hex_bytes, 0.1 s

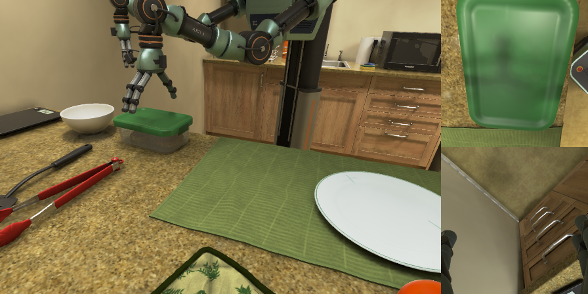R -398 160 1148, 0 100 0, 43 0 -90, 126, tips 0 -75 146, 12 74 147, -12 74 147. L -179 209 689, -3 100 -5, 42 5 90, 126, tips 0 95 131, 12 -94 134, -12 -94 133. Camera 320, 1 44 90, 100 -2 0

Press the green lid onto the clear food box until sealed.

8008008008008008000008008008008008008008008008007E0827798800800800000800800800800800800800800800
